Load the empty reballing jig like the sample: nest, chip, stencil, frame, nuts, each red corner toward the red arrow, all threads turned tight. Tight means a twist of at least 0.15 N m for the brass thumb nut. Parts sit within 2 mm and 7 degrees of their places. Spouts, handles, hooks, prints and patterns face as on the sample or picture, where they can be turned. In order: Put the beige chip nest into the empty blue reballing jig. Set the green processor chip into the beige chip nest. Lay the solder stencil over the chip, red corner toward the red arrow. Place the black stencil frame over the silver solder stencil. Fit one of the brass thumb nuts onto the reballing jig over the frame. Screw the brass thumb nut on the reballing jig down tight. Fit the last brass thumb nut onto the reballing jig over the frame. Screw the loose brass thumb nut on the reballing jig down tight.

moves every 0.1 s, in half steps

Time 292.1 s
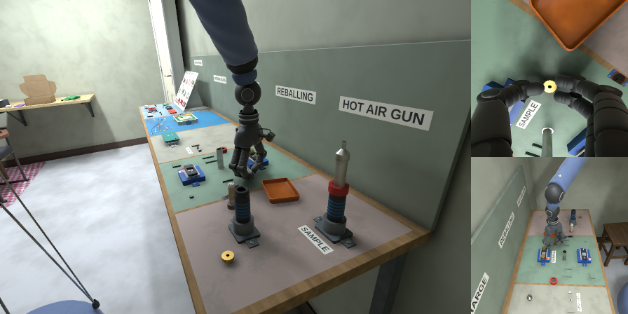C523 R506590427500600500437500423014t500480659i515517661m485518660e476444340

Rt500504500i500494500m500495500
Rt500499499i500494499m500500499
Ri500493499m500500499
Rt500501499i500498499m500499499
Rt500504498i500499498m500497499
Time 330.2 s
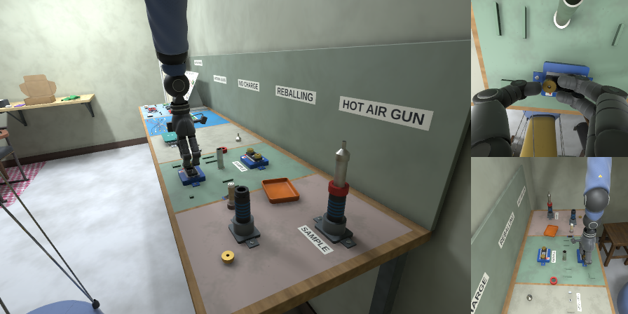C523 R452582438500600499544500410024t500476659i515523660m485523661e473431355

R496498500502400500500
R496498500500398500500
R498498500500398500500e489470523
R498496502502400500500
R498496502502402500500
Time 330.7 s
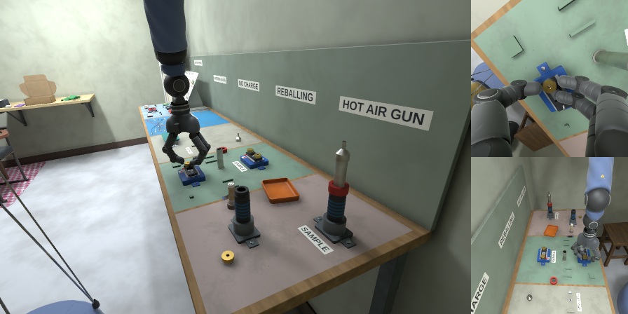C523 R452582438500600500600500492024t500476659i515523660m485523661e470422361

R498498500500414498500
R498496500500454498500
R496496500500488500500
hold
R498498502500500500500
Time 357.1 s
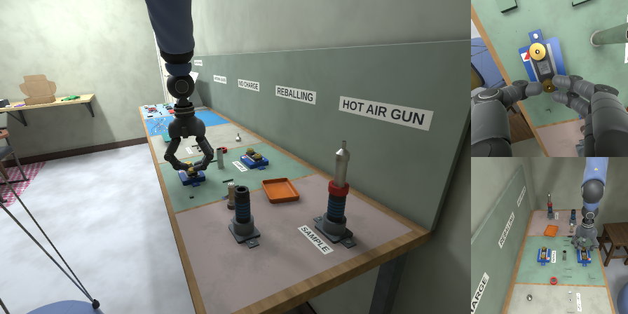C523 R459582424500600500600500504013t500478658i515514661m485514661e475434338

R496498500500554500500t500513494i500491494m500491494
R496498500500584500500t500517491i500487492m500486492
R498498500500596500500e504530482
R498498502500598500500t500517491i500485492m500484492
R498498502500596500500
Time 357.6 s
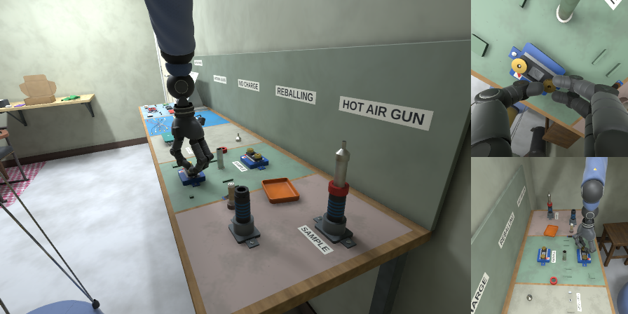C523 R458582424500600500578500437013t500479658i515514661m485515661e476440334

R498498502500596500500m500484491e501530490
R498500502498596500500
R498500502498596500500
R498500502500596500500e502524486
R498500502500596500500
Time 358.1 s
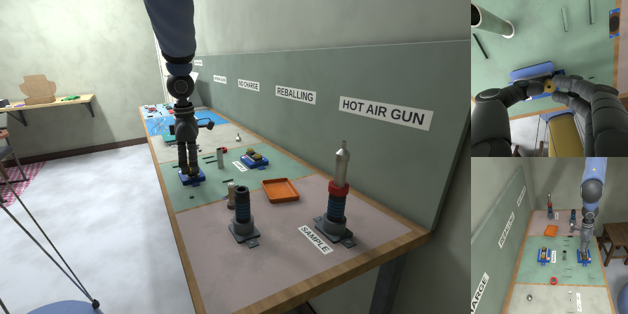C523 R458582424500600500500500400012t500480659i515514661m485515661e477446331

R498498502500596500500
R498498502500596500500
R498500502498596500500e501522494
R498498502498594500500
R498498502500596500500
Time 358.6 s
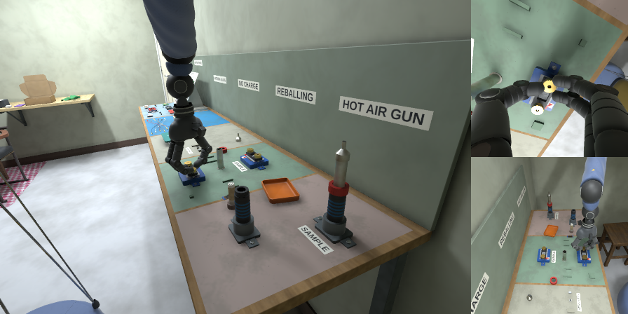C523 R458582424500600500422500437012t500480659i515514661m485515661e477452328

R498498502500598500500e500524486
R500498502500596500500
R500498502500596500500
R500498502500598500500e499522492
R500498502500596502500
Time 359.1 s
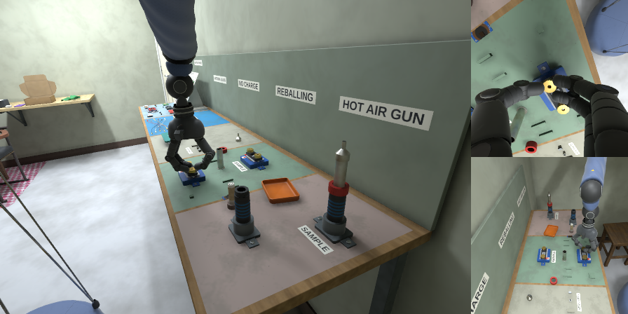C523 R458582424500600500403500523012t500480659i515514661m485515661e477458326

R500498502500596502500
R500498502500596500500e499518494
R500498502498596500500
R500498502500596500500
R500498502500596500500
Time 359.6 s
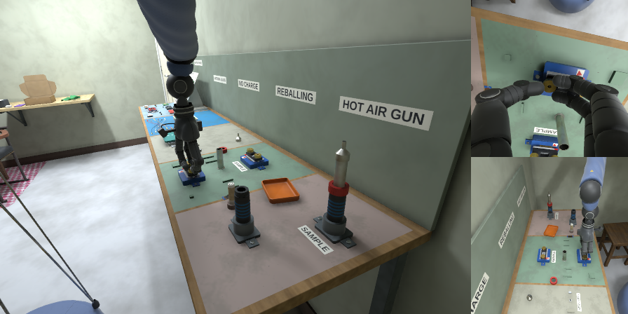C523 R458582424500600500457500590012t500480659i515514661m485515661e476463324

R500498502500596500500e498516496
R500498502500598500500
R500498502500596500500
R500498500500596500500e497520492
R500498500500596500500
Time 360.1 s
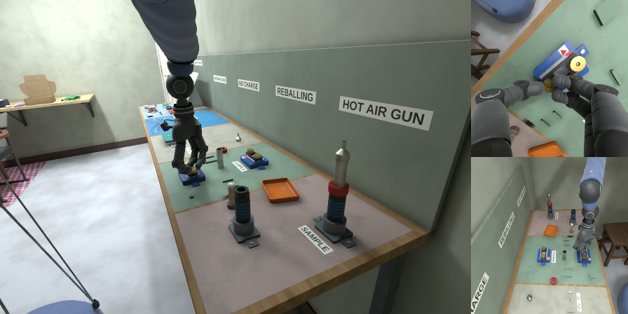C523 R458582424500600500544500590012t500480659i515514661m485515661e476468323

R500498500500596500500
R500498500500596500500e498514496
R498498500500586500500
R498498500500552500500
R498498500500518500500
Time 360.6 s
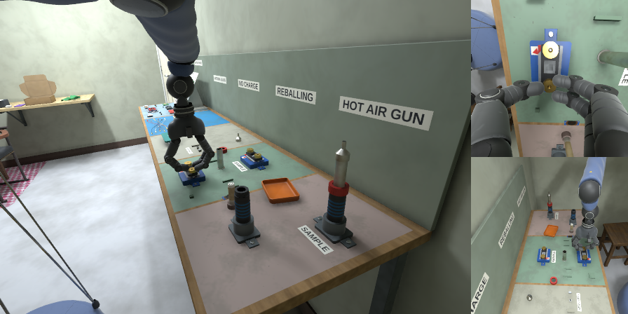C523 R458582424500600500594500535012t500480659i515514661m485515661e475471322

hold
hold
R498498500500496500500t500512494i500489494m500488494e500494500
R498498500500494500500t500504498i500497498m500496498e502482502
R498500500500490500500t500499500i500501500m500501500e503474506
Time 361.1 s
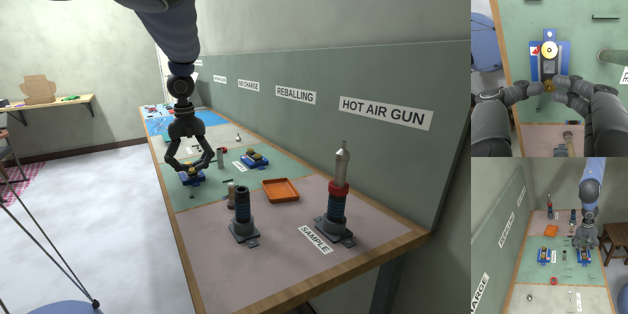C523 R458582424500600500594500535012t500479659i515514661m485515661e476469323

R498500500500478498500t500498500i500503500m500503500e502480502
R498498500500448498500t500496500i500504500m500504500
R498498500500418500500t500495500i500506500m500506500e502482502
R496500502500406500500t500497500i500507500m500506500
R496496502500402500500t500500499i500505499m500504499
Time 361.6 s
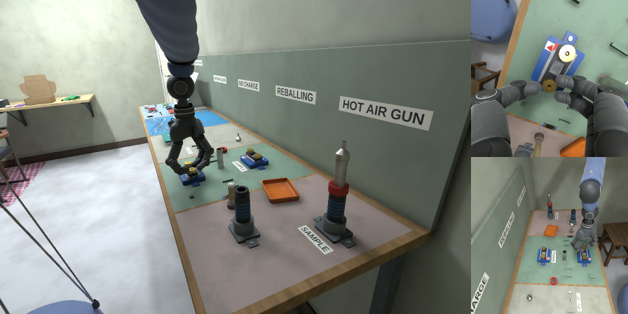C523 R458582424500600500562500578023t500474659i515520661m485521661e476464324

R498496500500402500500t500501500e502478504
R498498500500404500500
R498496502502402500500
R496496502500402500500e500484502
R498496500500402498500
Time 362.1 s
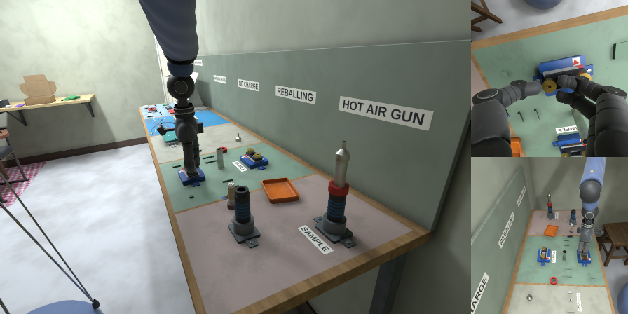C523 R458582424500600500476500597025t500475659i515523660m485523660e477459326

R498498502500402498500
R496502500500404500500e501484506
R498496502500402500500
R498494502500402500500
R498494500500404500500e502478502
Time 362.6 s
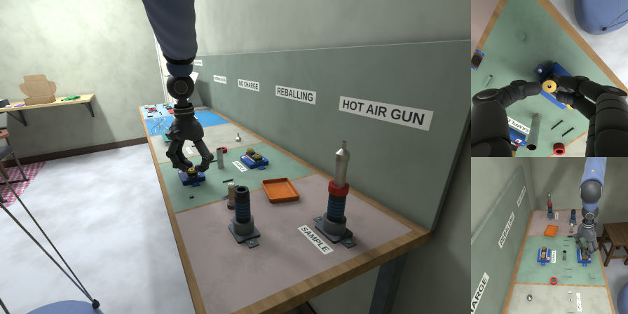C523 R458582425500600500409500541025t500475659i515523660m485523660e477453328

R498498500500404500500
R498498502500406500500e502494498
R498498502500408500500
R498496500502408498500
R498496500502408498500
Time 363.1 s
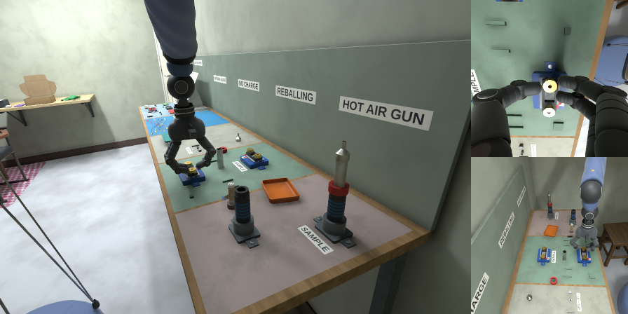C523 R458582425500600500410500456025t500475659i515523660m485523660e477449329

R498498500500404500500e499482510
R496498502500402500500
R498496502500402500500e499478512
R498494502500404500500
R498498500500404498500e499476510
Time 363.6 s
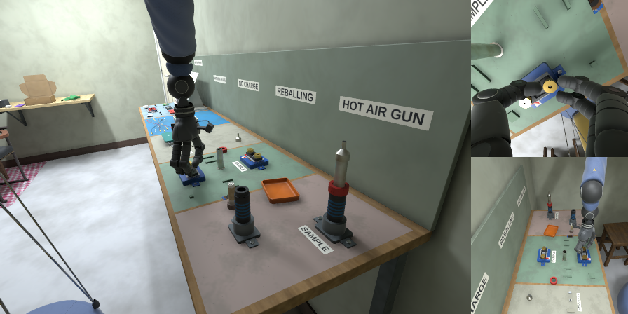C523 R458582425500600500479500402025t500475659i515523660m485523660e476443333

R496498500502404498500
R498496500500402500500
R498496500500402500500e496476516
R498498502500402500500
R496498502500404500500
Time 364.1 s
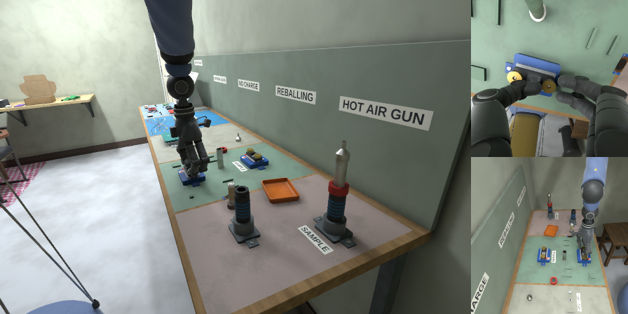C523 R458582424500600500565500424025t500475659i515523660m485523660e476436336

R496496500500404500500e499476510
R498498500502402500500
R498496502502402500500
R496498500500406500500e494476519
R498496500500436498500
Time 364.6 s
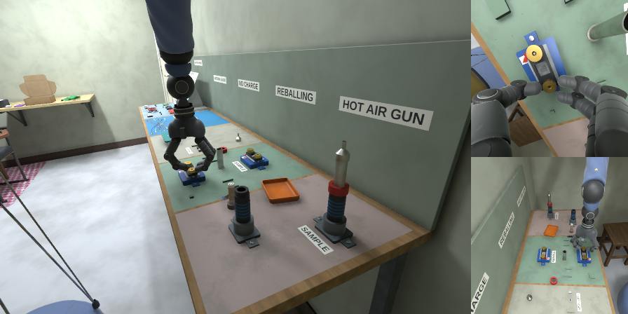C523 R458582424500600500600500495025t500475659i515523660m485523660e475429341

R498496502500474500500
hold
hold
hold
hold
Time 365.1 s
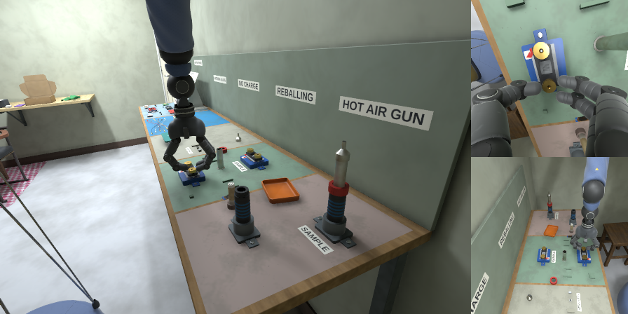C523 R458582424500600500599500515025t500475659i515523660m485523660e474428341

R498498500500502498500t500506500i500495500m500495500
R498498500500504498500
R496498500500506500500t500505500i500495500m500495500
R498498502500506500500t500499500i500495500m500495500
R500498502500506500500i500495500m500495500
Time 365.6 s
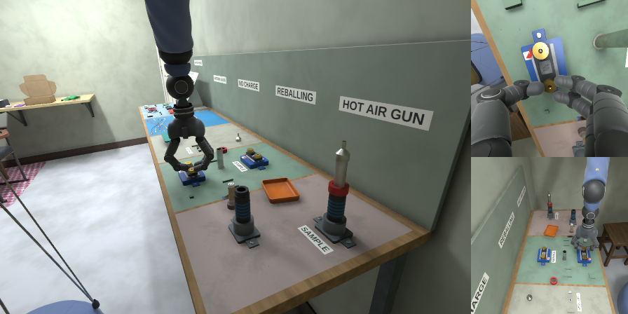C523 R458582424500600500599500511014t500479659i515516660m485516660e474428341

R500498502500508500500i500495500m500495500
R498498500500514500500i500495500m500500499
R496498500500524500500t500504498i500498498m500497498
R496498500500554500500t500511495i500494496m500493496
R496498500498584500500t500516491i500489493m500487493e506528485
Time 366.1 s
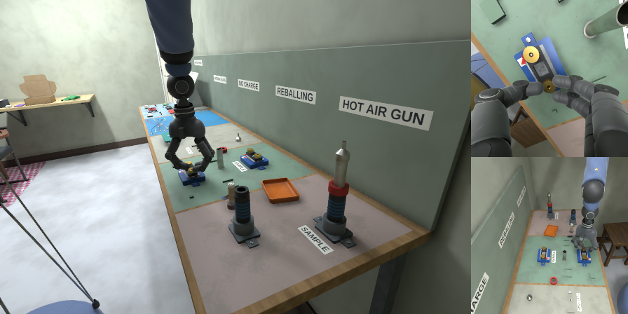C523 R458582424500600500599500488013t500479659i515514660m485515660e475431339

R496498500498598500500t500517490i500487492m500485492
R496498502500602500500t500518490i500485492m500484492e504528486
R496498502500602500500
R496498502500600500500
R498500502500598500500t500517490i500485491
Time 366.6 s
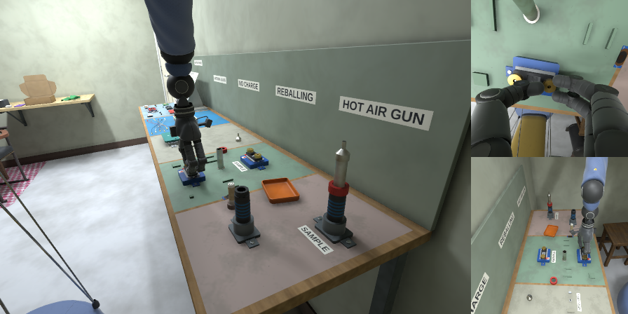C523 R458582424500600500542500409013t500480659i515514661m485515661e476438335

R498500502500600500500e504530482
R498500502500600500500
R498500502500598500500
R498500502498596500500e501530490
R498500502498596500500
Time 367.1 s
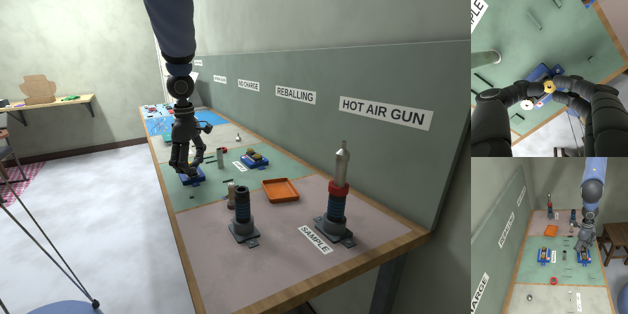C523 R458582424500600500453500412013t500480659i515514661m485515661e477445331

R498500502500596500500e501522488
R498500502500596500500
R498500502500594500500
R498500502500596500500
R498500502500596500500
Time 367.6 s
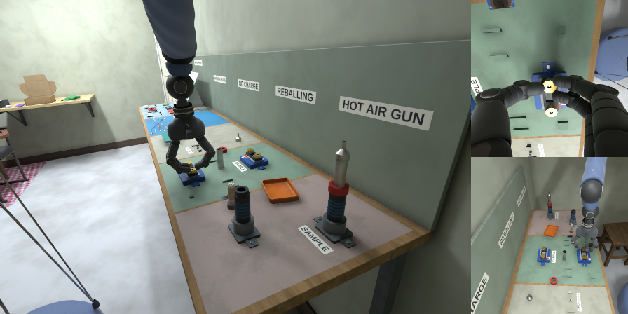C523 R458582424500600500402500482012t500480659i515514661m485515661e477451328

R500500502498596500500e500520496
R500500502498596500500
R500498504500596500500
R500500502500596500500e499522490
R500498502500596500500
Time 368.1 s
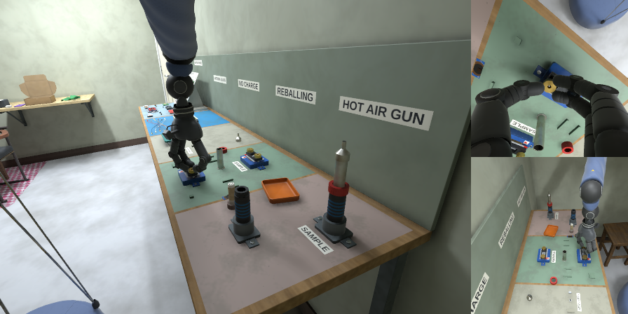C523 R458582424500600500419500558012t500480659i515514661m485515661e477457326

R500498502500596500500
R500498502500596500500e499520494
R500498502500596500500
R500498502500596500500
R500498502500596502500e499518494
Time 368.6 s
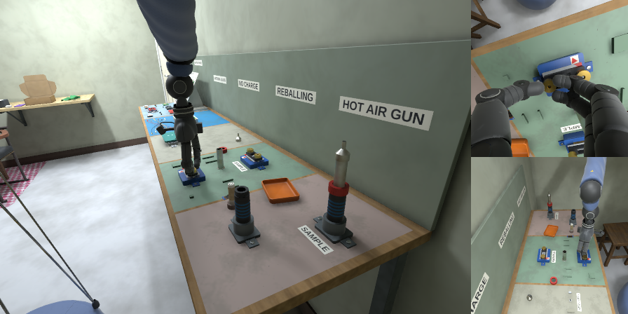C523 R458582424500600500504500600012t500480659i515514661m485515661e476462325

R500498502500596502500
R500498500500596500500
R500498500500598500500
R500498500498596500500e498514498
R500498500498594500500
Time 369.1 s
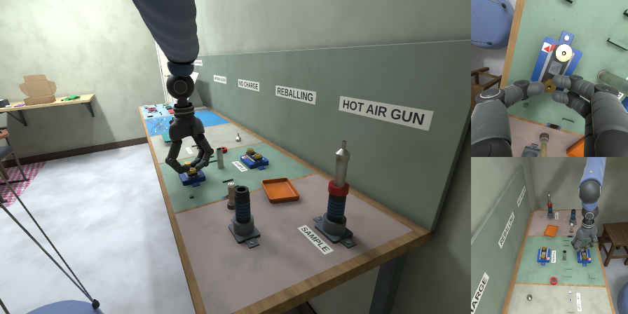C523 R458582424500600500580500560012t500480659i515514661m485515661e476467324

R498498500500578500500
R498498500502542500500
Ri500484490m500484491
hold
hold
